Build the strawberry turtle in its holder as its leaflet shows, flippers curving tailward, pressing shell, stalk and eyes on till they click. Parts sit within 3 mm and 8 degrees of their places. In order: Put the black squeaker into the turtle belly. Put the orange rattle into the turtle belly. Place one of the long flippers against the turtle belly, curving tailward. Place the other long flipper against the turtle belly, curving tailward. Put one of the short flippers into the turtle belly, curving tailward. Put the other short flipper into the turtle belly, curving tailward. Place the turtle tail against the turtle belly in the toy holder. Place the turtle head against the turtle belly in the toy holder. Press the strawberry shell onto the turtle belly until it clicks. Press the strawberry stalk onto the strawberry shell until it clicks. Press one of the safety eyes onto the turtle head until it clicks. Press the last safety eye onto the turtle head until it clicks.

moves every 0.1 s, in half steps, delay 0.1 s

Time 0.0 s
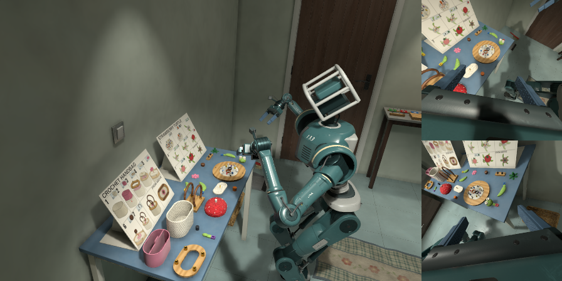C526 R590691704432565466474522594110e675702691 L548676568489563577599506509110e576692475

hold
R500496500 L500494500
R500482500e500482500 L500482500e500482500
R500466500e501464499 L500466500e501466499
R500454500e500454500 L500454500e500456500
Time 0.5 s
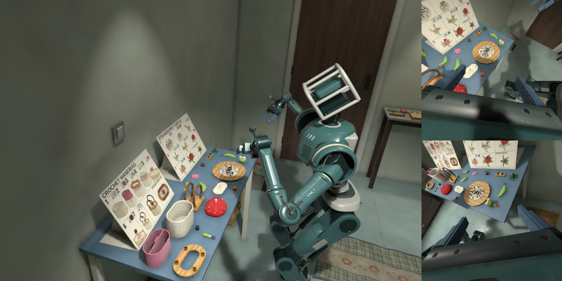C526 R590688704432565466474522594110e675701691 L548673568489563577599506509110e576691475

R500448500e496454504 L500448500e496452502
R500448500e496454504 L500448500e496452502
R500456500e499458501 L500456500e499456501
R500460500e501458499 L500460500e500458500
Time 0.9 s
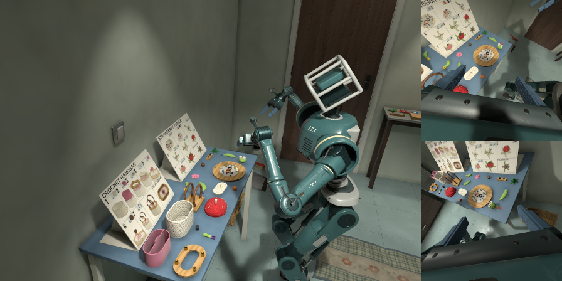C526 R590678704432565466474522594110e675691691 L548663568489563577599506509110e575681475

R500460500e501458499 L500460500e501460499
R500462500e503460497 L500464500e504460498
R500472500e503466494 L500474500e506468497
Re504482496 L500490500
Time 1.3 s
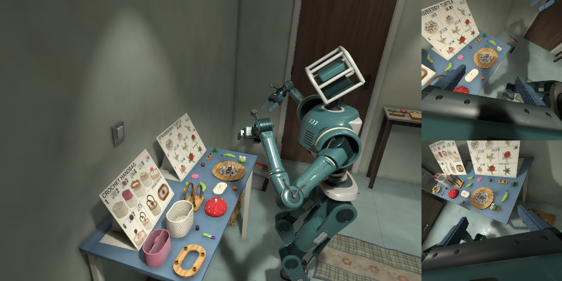C526 R590669704432565466474522594110e675682691 L548654568489563577599506509110e575672475

L500498500
hold
hold
hold
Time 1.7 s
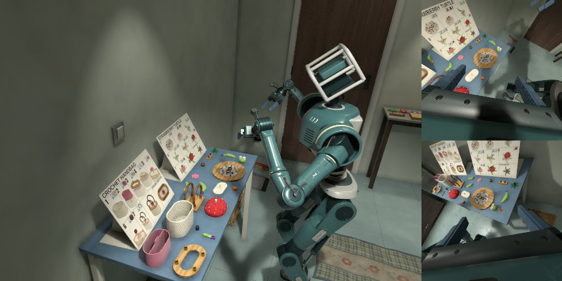C526 R590669704432565466474522594110e676680690 L548654568489563577599506509110e576670475

hold
B503503500
B509508500
B515514500
B520519499
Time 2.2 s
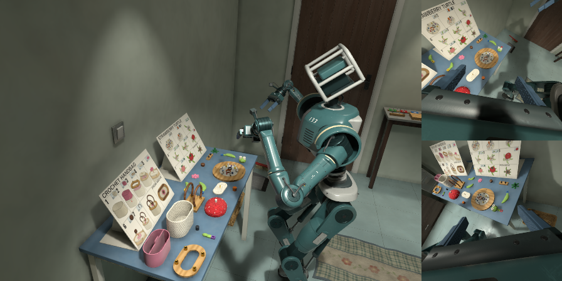C526 R588669702432565466474522594110e674680689 L546654567489563577599506509110e574670474

B525524499
B530528499
B534532499
B536534499
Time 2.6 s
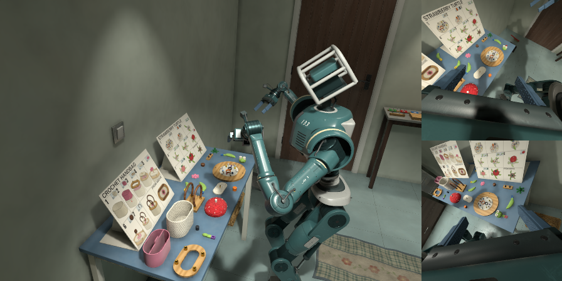C526 R576669693432565466474522594110e663680680 L534654557489563577599506509110e563670465

B538536499
B539536499
B539537499
B537536500
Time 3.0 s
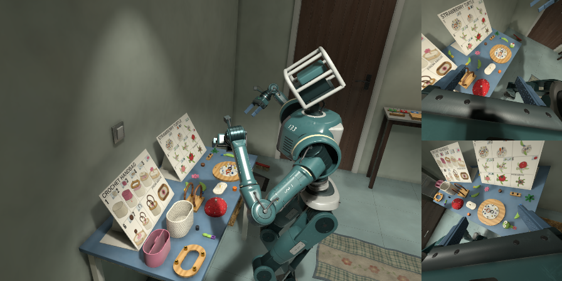C526 R558669679432565466474522594110e646680667 L515654543490563577599506509110e545670451

B536534500
B534531499
B531529499
B526525499
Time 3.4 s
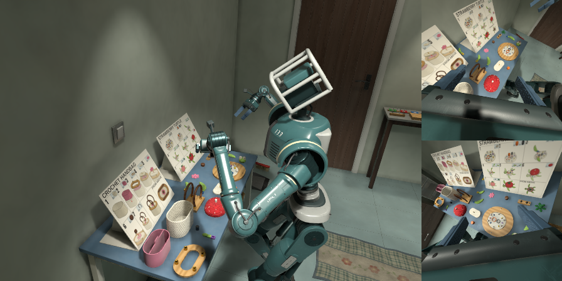C526 R543669667432565466474522594110e629680653 L501654532490563577599506508110e528670438

B521520499
B516515499
B511510500
hold
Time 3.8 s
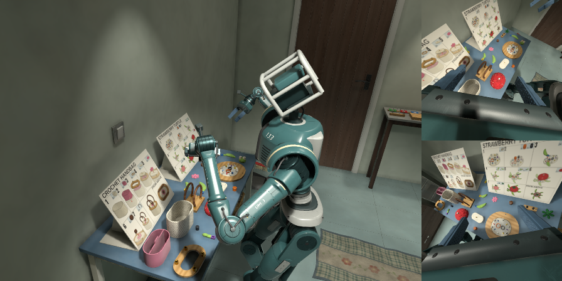C526 R533669659432565467475522594110e619680645 L490654523490563577600506508110e517670430

hold
hold
hold
hold
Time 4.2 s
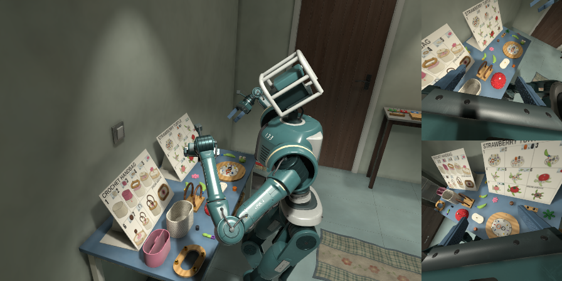C526 R532669659432565467475522594110e618680644 L489654523490563577599506508110e516670429

hold
hold
hold
Re493508499
Re480518498
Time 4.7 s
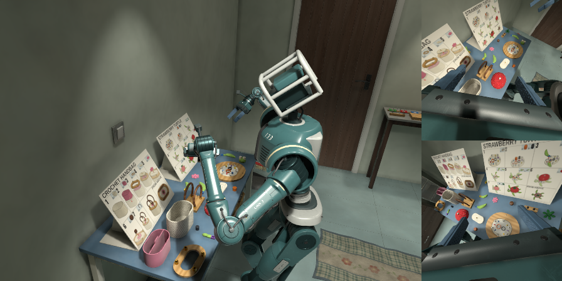C526 R532669658432565467475522594110e618680644 L489654523490563577599506508110e516670429

Re474522498
R499500499500500500460e473522497 L499502499
R492504490501500499460e473520497 L498508487496498499500
R481510480503500497460e483514498 L496516475491496498500
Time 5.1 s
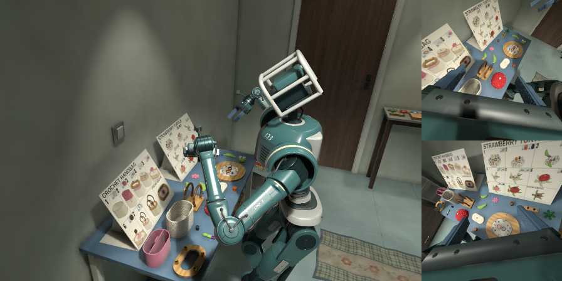C526 R532669658432565467475522594101e613684644 L489654523490563577599506508110e516670429

R463516463503500497460 L492528452486492495500
R448524450503500494460 L487540431478488494500
R438530438505500491460 L483550414474484493500
R433532431507502493468 L483556406471482493500
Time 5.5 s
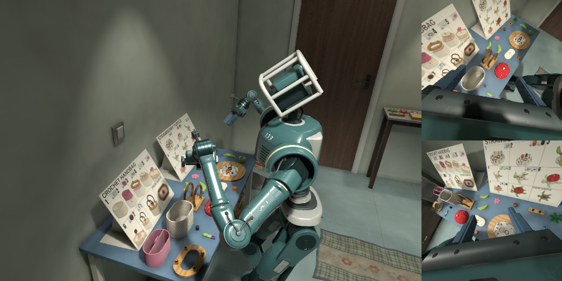C526 R523673649434568468475521595065e610686644 L487661511487573567599504515110e521668423

R430532428507502493500 L483558400470482494500
R427532428505500494500 L483558400471480496500
R427534428505500494500 L481558402471480496500
R427534428507500493500 L481556402471480496500
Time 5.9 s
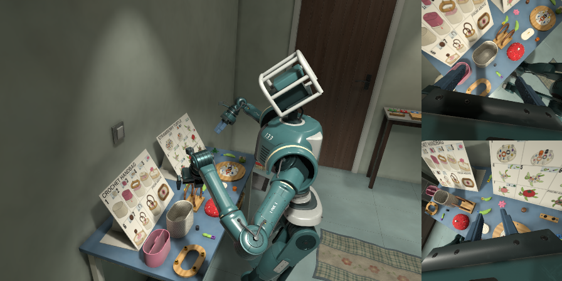C526 R508680634438574472477518596038e605681649 L483673489482586549596504528110e531664412

R433530431507500493500 L483552406473480497500
R435528435505502494500 L485550410473480500500
R446526443504502496500e437426537 L487542423477482501500
R458524451504502496500e440454521 L487536431480484501500
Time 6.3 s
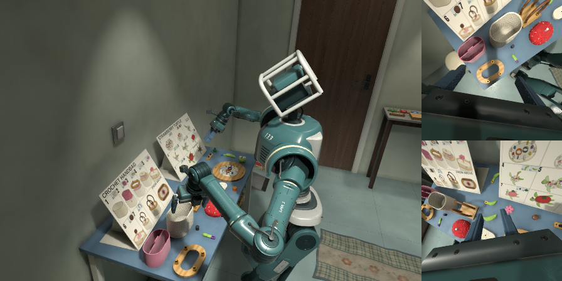C526 R493687619443578475478515597038e593668658 L480685470478593528591509541110e541660405

R465520455504502496500e438498503 L489534438483486501500
R466522448503500494500 L489536435483486501500
R468530428503500494500 L485542421479482502500
R473534408504500493500 L483548412475480504500
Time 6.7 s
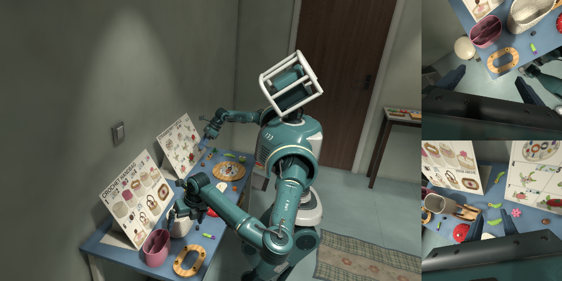C526 R486692608446581478479513597038e579666660 L477692455475596513586516549110e547656402

R484534399505502491500 L486546414476480505500
R495532398507502493500 L488540427480482504500
R502532397507500493500 L490536442483486504500
R505532396505500491500 L491530459489492503500
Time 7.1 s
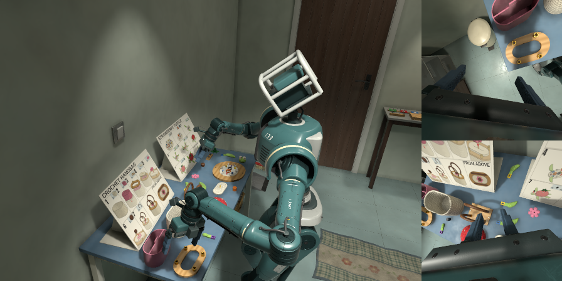C526 R483699586451585482481509598038e560681648 L474702438472596493578527557110e552653400

R504532398504500493500 L496522478494496503500
R505532396504500493500 L500518492
R504530398507500493500e436514431
R505530396507500493500e429488441
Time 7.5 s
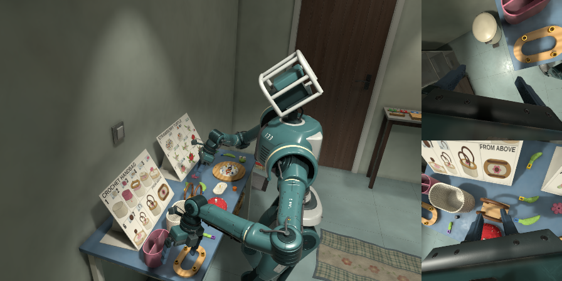C526 R484706564456588485481507598038e546690632 L474706433471595488576530558110e553653399

R504532398504500493500e425472445
R504532398504500493500e428468440
R505532399505500491500e434472427
R505532399505500491500e447480419
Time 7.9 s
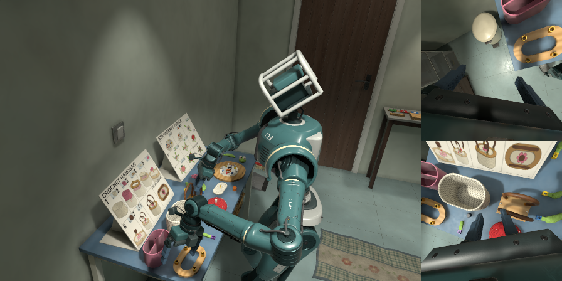C526 R485713542461591490482503598038e530686619 L474706433471595488576530558110e553653399

R504536401504500493500e462492411
R504542409503500494500e469490418
R504552428503500494500e482494437
R503558452e495506455
